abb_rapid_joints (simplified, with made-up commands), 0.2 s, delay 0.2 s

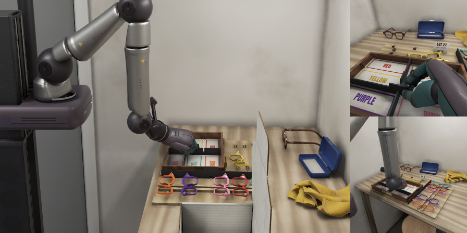R joints 21 56 0 124 -52 -56 49, 478 23 47, 15 61 -77, 99 -11 11, 0, tips 15 40 124, 24 53 126, 6 52 125, -10 43 56, -22 42 51. Torso joints 725. Base. Camera 469 -1728 731, -1 95 -31, 100 1 -1
MoveAbsJ [21.0,55.9,0.4,123.7,-51.6,-55.9,48.7], v10, fine, tool0;
g_MoveTo 0.0;
Set_thumb [14.9,39.7,123.9];
Set_index [23.9,52.6,125.5];
Set_middle [5.9,52.2,124.7];
Set_ring [-10.1,42.6,56.1];
Set_little [-22.0,42.1,51.0];
Set_torso [725.2];
Set_base [0.0,0.0,0.0];

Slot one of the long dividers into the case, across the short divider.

MoveAbsJ [21.3,54.3,0.3,124.1,-52.6,-55.3,49.6], v40, fine, tool0;
g_MoveTo 1.0;
Set_thumb [14.8,36.7,124.1];
Set_index [23.9,55.0,125.3];
Set_middle [6.1,54.7,124.8];
Set_ring [-10.5,42.1,55.9];
Set_little [-21.7,42.2,51.0];
Set_base [-0.2,0.2,0.0];
